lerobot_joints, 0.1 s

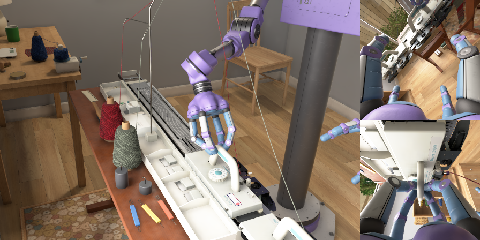R joints 52 -8 37 51 -81 -82, 828 -13 100, 30 54 -79, -35 83 43, 20, tips 0 -20 175, 18 5 174, 4 20 177, -17 -3 176. L joints 0 36 98 89 -58 61, 652 324 125, 67 -52 -53, -61 -79 1, 195, tips 0 110 179, 110 0 179, 0 -110 179, -110 0 179. Camera 1702 489 728, -71 -53 -47, -61 79 3
{"right_j1.pos": 52.3, "right_j2.pos": -8.3, "right_j3.pos": 37.4, "right_j4.pos": 50.8, "right_j5.pos": -81.5, "right_j6.pos": -82.4, "right_grip.pos": 10, "right_thumb_x.pos": 0.0, "right_thumb_y.pos": -20.3, "right_thumb_z.pos": 175.3, "right_index_x.pos": 18.1, "right_index_y.pos": 5.3, "right_index_z.pos": 174.1, "right_middle_x.pos": 4.5, "right_middle_y.pos": 19.7, "right_middle_z.pos": 176.9, "right_ring_x.pos": -17.4, "right_ring_y.pos": -3.2, "right_ring_z.pos": 175.6, "left_j1.pos": 0.3, "left_j2.pos": 36.3, "left_j3.pos": 98.5, "left_j4.pos": 89.4, "left_j5.pos": -58.4, "left_j6.pos": 61.4, "left_grip.pos": 100, "left_thumb_x.pos": 0.0, "left_thumb_y.pos": 109.8, "left_thumb_z.pos": 178.8, "left_index_x.pos": 109.9, "left_index_y.pos": 0.0, "left_index_z.pos": 178.8, "left_middle_x.pos": 0.1, "left_middle_y.pos": -109.9, "left_middle_z.pos": 178.8, "left_ring_x.pos": -109.9, "left_ring_y.pos": 0.0, "left_ring_z.pos": 178.8}

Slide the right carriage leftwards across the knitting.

{"right_j1.pos": 51.2, "right_j2.pos": -8.0, "right_j3.pos": 39.0, "right_j4.pos": 52.1, "right_j5.pos": -80.9, "right_j6.pos": -82.9, "right_grip.pos": 13, "right_thumb_x.pos": 0.0, "right_thumb_y.pos": -24.3, "right_thumb_z.pos": 175.3, "right_index_x.pos": 22.1, "right_index_y.pos": 4.3, "right_index_z.pos": 174.1, "right_middle_x.pos": 3.5, "right_middle_y.pos": 23.7, "right_middle_z.pos": 176.9, "right_ring_x.pos": -21.4, "right_ring_y.pos": -2.2, "right_ring_z.pos": 175.6, "left_j1.pos": 0.3, "left_j2.pos": 36.3, "left_j3.pos": 98.5, "left_j4.pos": 89.4, "left_j5.pos": -58.4, "left_j6.pos": 61.4, "left_grip.pos": 100, "left_thumb_x.pos": 0.0, "left_thumb_y.pos": 109.8, "left_thumb_z.pos": 178.8, "left_index_x.pos": 109.9, "left_index_y.pos": 0.0, "left_index_z.pos": 178.8, "left_middle_x.pos": 0.1, "left_middle_y.pos": -109.9, "left_middle_z.pos": 178.8, "left_ring_x.pos": -109.9, "left_ring_y.pos": 0.0, "left_ring_z.pos": 178.8}
